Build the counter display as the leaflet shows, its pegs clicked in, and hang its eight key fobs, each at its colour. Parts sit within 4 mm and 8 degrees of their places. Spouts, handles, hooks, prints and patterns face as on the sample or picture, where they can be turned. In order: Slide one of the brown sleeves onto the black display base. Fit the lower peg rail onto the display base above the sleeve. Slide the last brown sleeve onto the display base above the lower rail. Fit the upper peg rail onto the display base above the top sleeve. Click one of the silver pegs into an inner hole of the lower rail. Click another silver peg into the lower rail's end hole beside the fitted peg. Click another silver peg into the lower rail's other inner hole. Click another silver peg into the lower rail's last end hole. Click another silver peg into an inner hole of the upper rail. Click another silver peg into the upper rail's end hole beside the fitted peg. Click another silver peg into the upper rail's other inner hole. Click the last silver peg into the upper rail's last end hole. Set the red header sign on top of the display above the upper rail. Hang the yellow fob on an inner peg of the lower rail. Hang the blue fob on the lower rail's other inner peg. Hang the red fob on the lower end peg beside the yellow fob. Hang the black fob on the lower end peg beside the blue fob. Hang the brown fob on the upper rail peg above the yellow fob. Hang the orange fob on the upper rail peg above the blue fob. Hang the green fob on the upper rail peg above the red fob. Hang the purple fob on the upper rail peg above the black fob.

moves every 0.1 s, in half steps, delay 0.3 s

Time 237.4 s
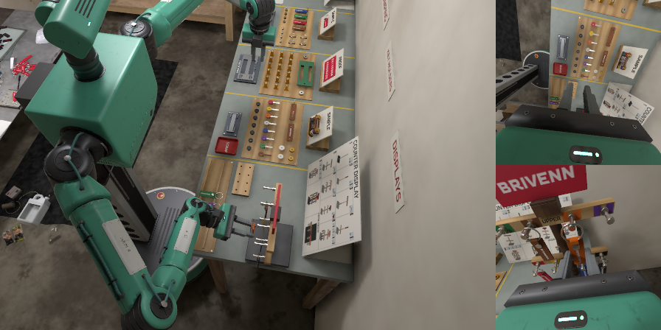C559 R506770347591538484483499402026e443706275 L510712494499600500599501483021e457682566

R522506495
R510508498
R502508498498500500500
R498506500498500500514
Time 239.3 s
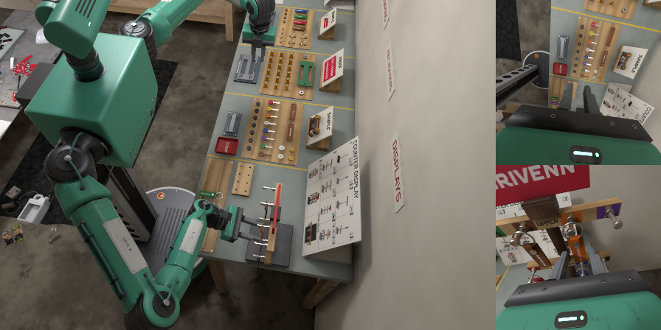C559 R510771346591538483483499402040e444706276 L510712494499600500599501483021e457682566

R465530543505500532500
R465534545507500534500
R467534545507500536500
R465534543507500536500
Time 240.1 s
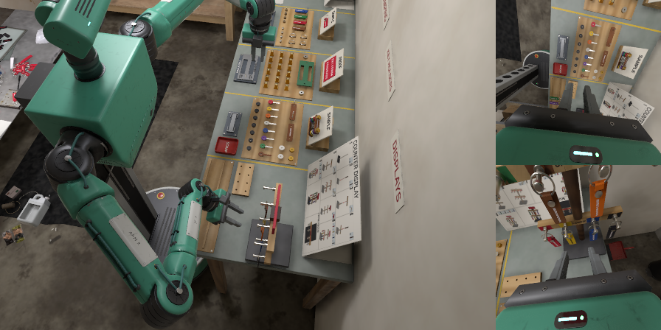C559 R493780363568573487482499402040e452709283 L510712494499600500599501483021e457682566

R465530545507500536500
R463530543507500536500
R463528543507500534500
R463528543507500534500
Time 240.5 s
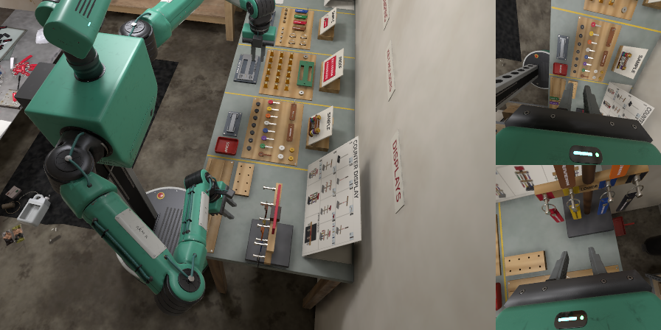C559 R486788374546588491482499402040e458711290 L510712494499600500599501483021e457682566

R463528545507500536500
R463528545507500536500
R465526545507500534500
R463526543507500534500
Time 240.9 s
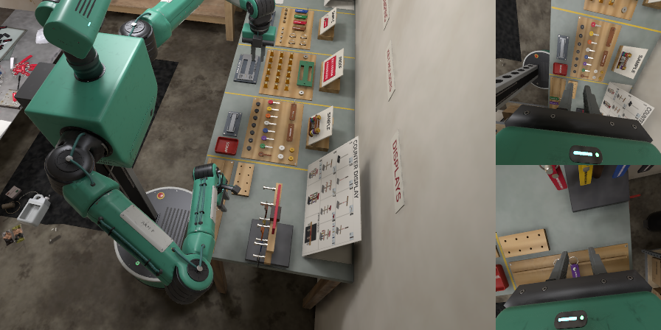C559 R478795384521598496482500402040e462715297 L510712494499600500599501483021e457682566

R463526543507500534500
R465526543507500534500
R465524543507500534500
R467520539505500532500
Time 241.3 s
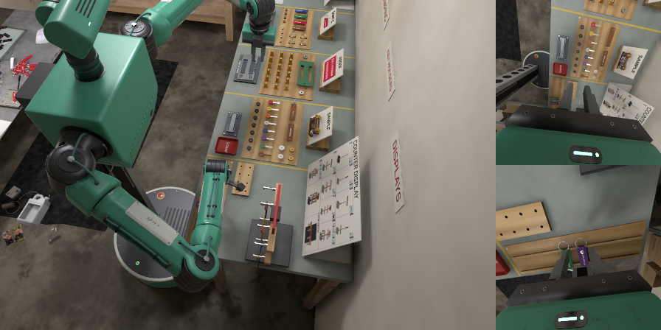C559 R471801394494600501482500402040e465720305 L510712494499600500599501483021e457682566

R477514527505500522500
R485508516502500512500
R492504506502500506500
hold
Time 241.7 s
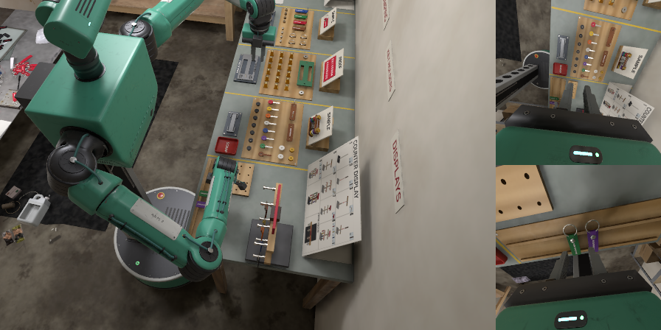C559 R463807404468595505482500402040e466728313 L510712494499600500599501483021e457682566

R498498498
hold
R498500498
R494508498
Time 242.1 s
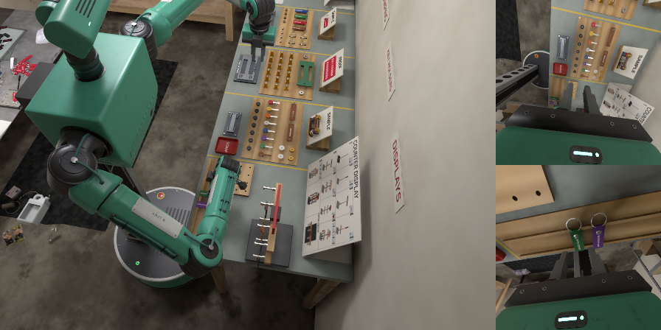C559 R462808406462592507482500402040e466730315 L510712494499600500599501483021e458682566

R490520500
R484536503
R478548503
R478546501500500498500
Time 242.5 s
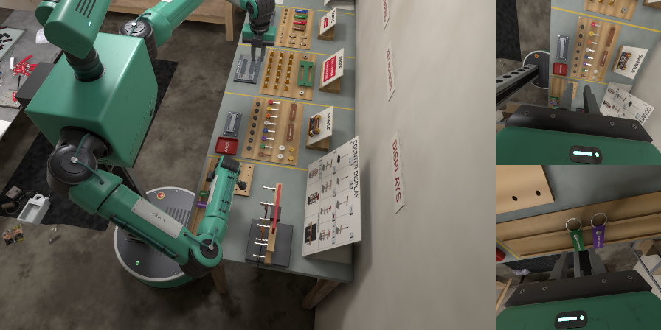C559 R461809406463592507482500402040e466730315 L510712494499600500599501483021e457682566

R484536501e496514512
R488524500
R494512500
hold
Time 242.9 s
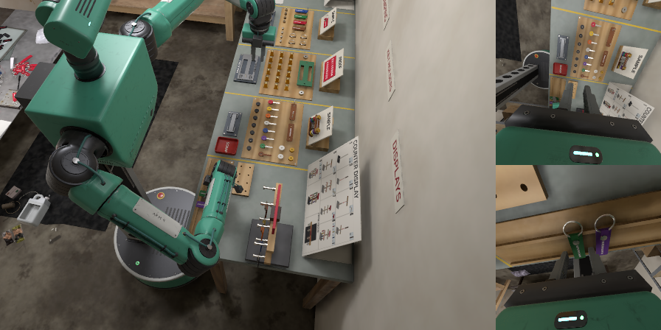C559 R458818407463593507482500402040e463735317 L510712494499600500599501483021e457682566

R498500498
R498498498500500500460
hold
hold
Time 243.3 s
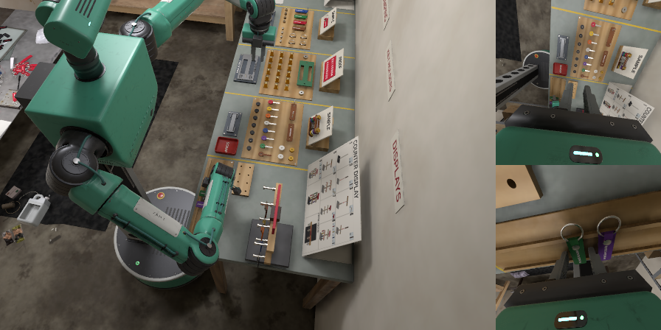C559 R456822407463593507482500402040e463737318 L510712494499600500599501483021e458682566

hold
R498496500
R498480498
R500462498500500498500
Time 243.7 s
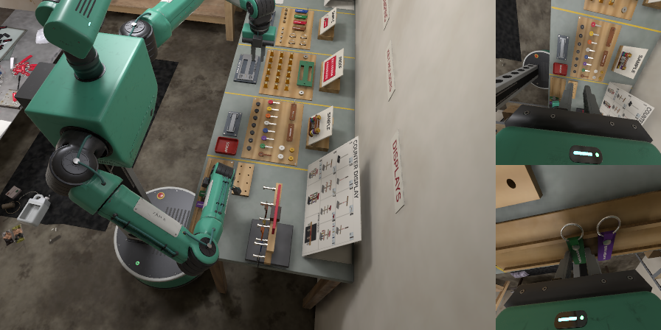C559 R456822407463593507482500402026e463737318 L510712494499600500599501483021e458682566

R506450494498500492500
R514446490497500484500
R526452485495500476500
R533464481495500468500
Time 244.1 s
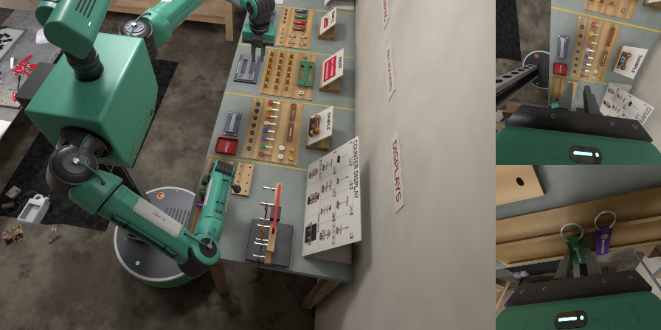C559 R457816407464593506482500402026e464735317 L510712494499600500599501483021e458682566

R537470481495500464500
R539470479493500464500
R539470479493500464500
R539468479493500464500
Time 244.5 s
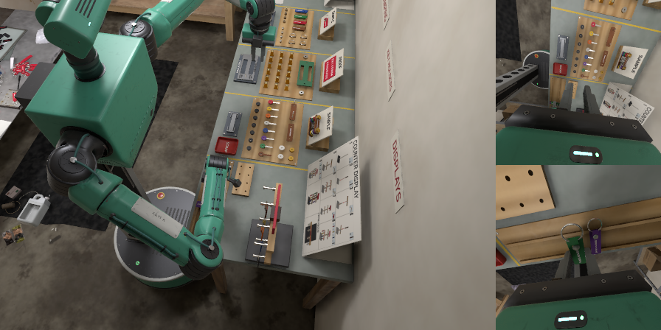C559 R463807404484599503482500402026e466727314 L510712494499600500599501483021e457682566

R539466479493500464500
R537466479493500464500
R537468479495500464500
R539466479495500464500
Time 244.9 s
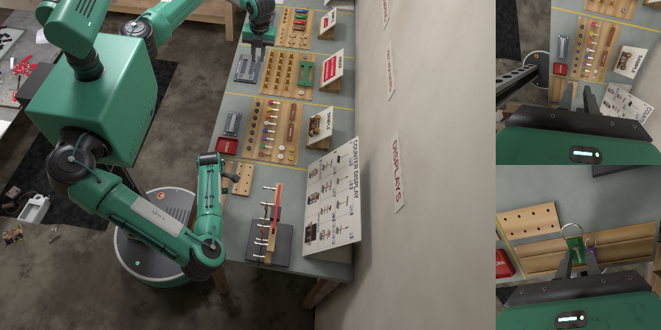C559 R473800400511599498482500402026e469721312 L510712494499600500599501483021e457682566

R537464479493500464500
R537464479493500464500
R537464479493500462500
R535464479493500462500
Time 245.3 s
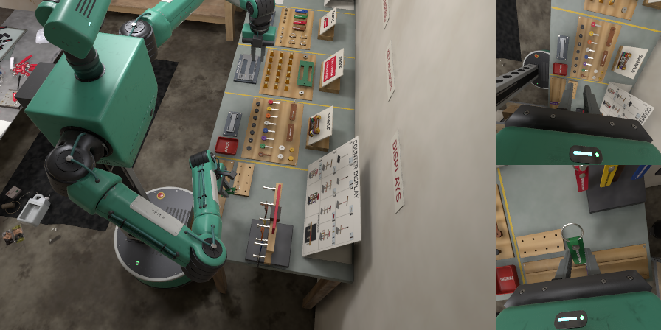C559 R482793395538592493482500402026e470717310 L510712494499600500599501483021e457682566

R535462479493500464500
R535462479493500464500
R535462479495500464500
R535460479495500464500
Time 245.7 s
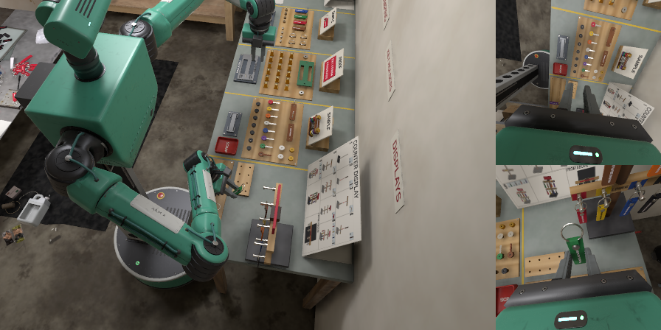C559 R490785391562578489482499402026e471714310 L510712494499600500599501483021e457682566

R535460479493500464500
R535462481493500464500
R537466481495500468500e508480504
R539472481495500476500
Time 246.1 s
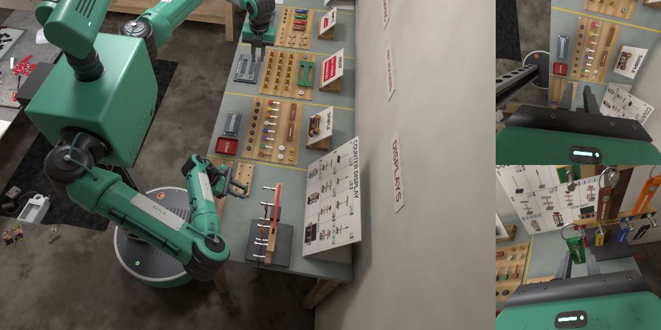C559 R499776386581557485483499402026e472711310 L510712494499600500599501483021e457682566

R538484487498500486500
R532494491
R518498493
R504498496
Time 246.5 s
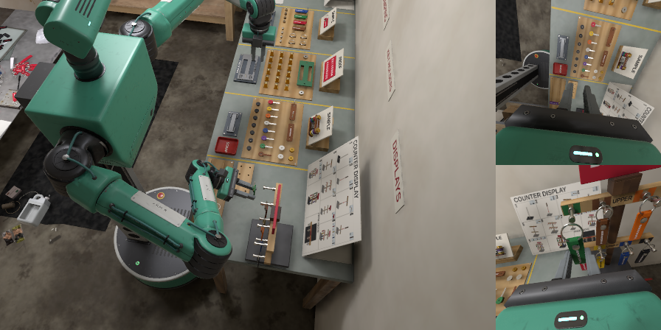C559 R508770383591539484483499402026e473707311 L510712494499600500599501483021e457682566

R498498498
hold
hold
R508500498
R522500495502498500500
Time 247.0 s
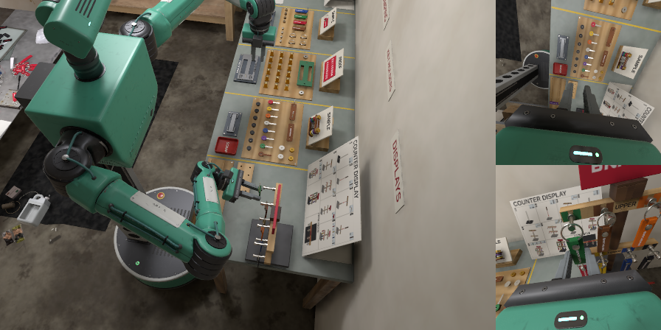C559 R512770382591538484483499402026e473705310 L510712494499600500599501483021e457682566

R530500493
R530502493
R522504493
R512508496
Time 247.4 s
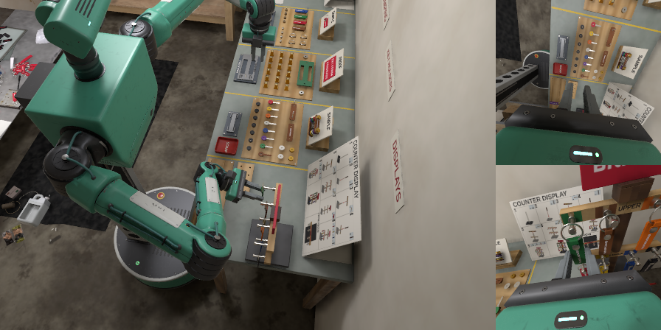C559 R515770381591538485483500401026e473705309 L510712494499600500599501483021e457682566

R504508498
R498506498500500500514
hold
R496500498
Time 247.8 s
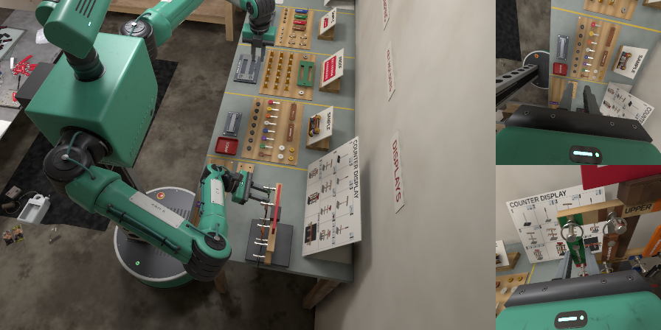C559 R520772380591538485483500401026e473704308 L510712494499600500599501483021e457682566

hold
hold
hold
hold
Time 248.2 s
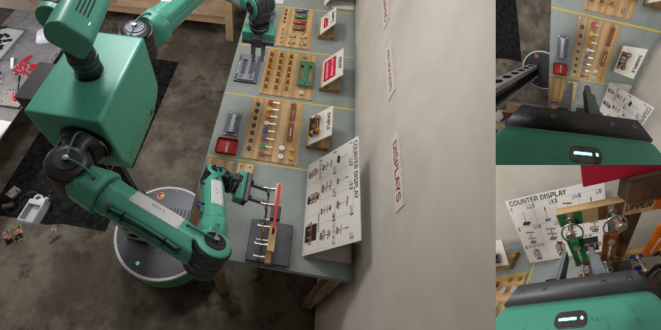C559 R520772380591538485483500401040e473705309 L510712494499600500599501483021e457682566

hold
hold
R484492501
R468488503
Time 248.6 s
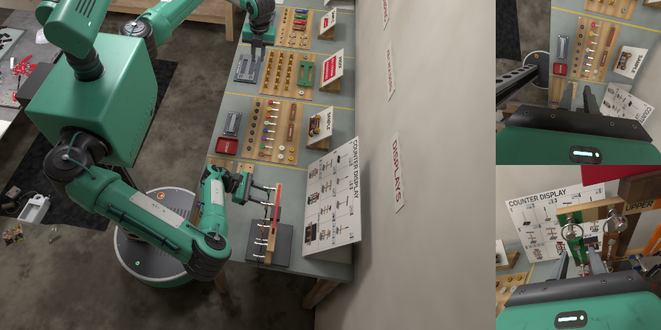C559 R520773380591538485483500401040e473705309 L510712494499600500599501483021e457682566

R450488508500500504500e502500504
R440492508502500512500e500500502
R446504510505500520500e498500494
R454520507505500528500
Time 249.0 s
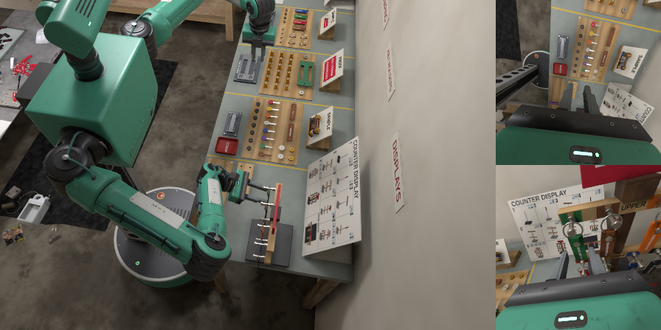C559 R515771381591539485484500401040e473705309 L510712494499600500599501483021e457682566

R460530507505500532500
R460534507505500534500
R460534507505500534500
R460532507505500536500
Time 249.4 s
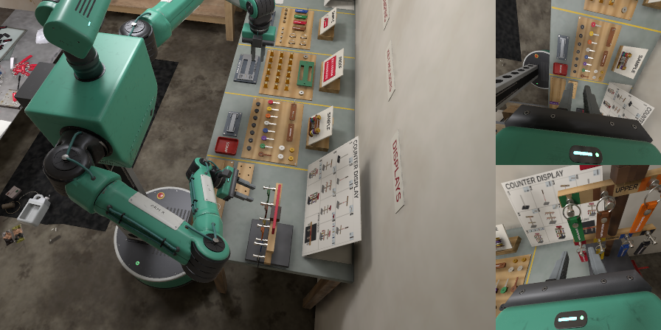C559 R504774384583554486484500401040e472705308 L509712494499600500599501483021e457682566

R460532507507500536500
R458532507507500536500
R458532507507500534500
R458532507505500534500
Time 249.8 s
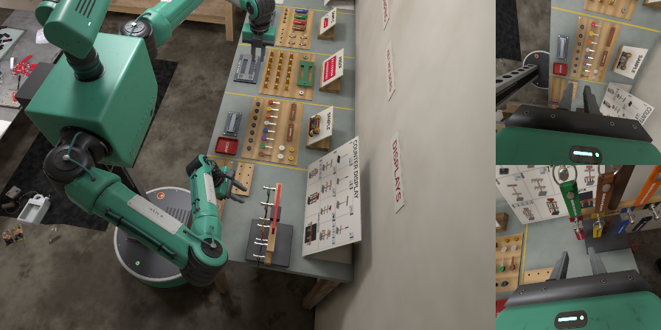C559 R496781386565575489483500401040e471707306 L510712494499600500599501483021e457682566

R458530507505500536500
R458530507507500536500
R458530507507500534500
R458530507505500534500
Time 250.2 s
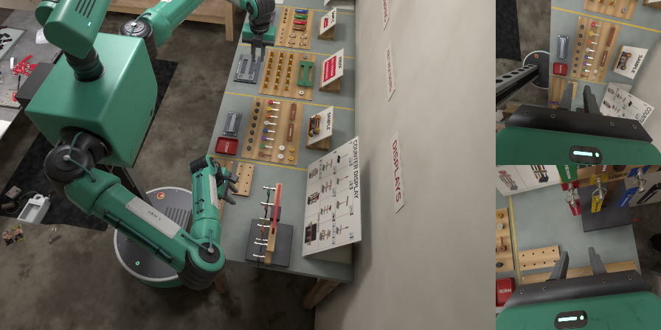C559 R487789388543590492483500401040e469709304 L510712494499600500599501483021e457682566

R458528507505500536500
R458526507507500536500
R456528507507500534500
R456528507507500534500e496514502
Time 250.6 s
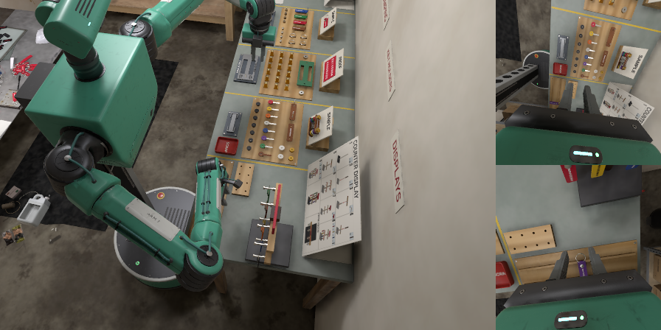C559 R478796390517598497483500401040e468711304 L510712494499600500599501483021e457682566

R456526507505500536500
R458524507505500536500
R460522507507500532500
R462520507507500530500
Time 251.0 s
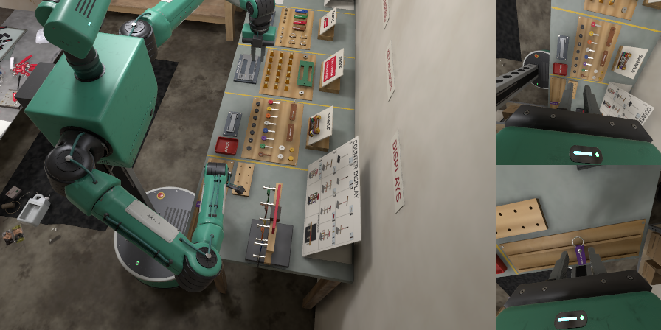C559 R469802392491600502483500402040e467714304 L510712494499600500599501483021e457682566

R470516505505500522500
R482508503502500514500
R490502500
hold
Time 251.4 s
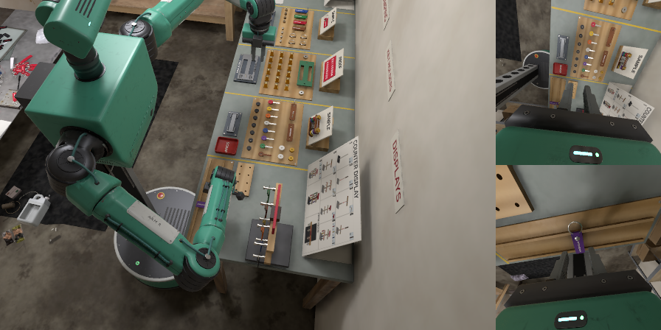C559 R461807394467594506483500402040e465720305 L510712494499600500599501483021e457682566

hold
R496508498
R490520498
R484536501
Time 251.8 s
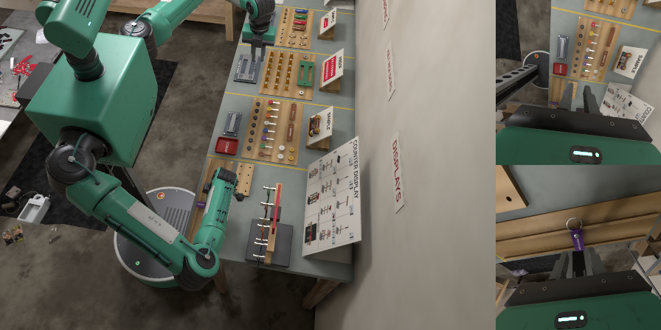C559 R459808394463593507483500402040e465722306 L510712494499600500599501483021e457682566

R480548501
R480548501
R482538501
R488524500
